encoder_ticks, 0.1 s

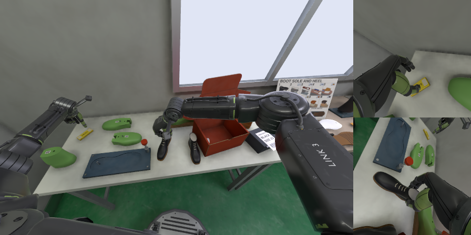R joints 93 3 -106 83 84 -49 -3, 465 121 116, 18 -23 -96, 12 97 -21, 27, tips 15 25 124, 24 68 125, 7 66 125, -9 40 59, -21 39 54. L joints 42 62 -36 62 36 -68 62, 506 653 75, 0 -1 -100, -42 -91 0, 50, tips 15 -15 124, 23 -79 125, 6 -79 125, -10 -40 66, -22 -39 60. Torso joints 436. Base. Camera 105 15 608, 70 10 -70, 14 -99 0
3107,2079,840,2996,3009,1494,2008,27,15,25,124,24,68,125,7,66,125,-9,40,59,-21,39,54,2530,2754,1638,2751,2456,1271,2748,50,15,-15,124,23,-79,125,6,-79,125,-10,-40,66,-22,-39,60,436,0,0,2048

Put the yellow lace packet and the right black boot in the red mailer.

3170,2138,845,3078,3005,1462,2115,12,18,50,116,22,55,121,5,53,120,-10,40,58,-21,40,52,2529,2754,1638,2752,2455,1270,2750,50,15,-14,124,23,-79,125,7,-79,125,-10,-40,67,-21,-39,60,436,0,0,2048
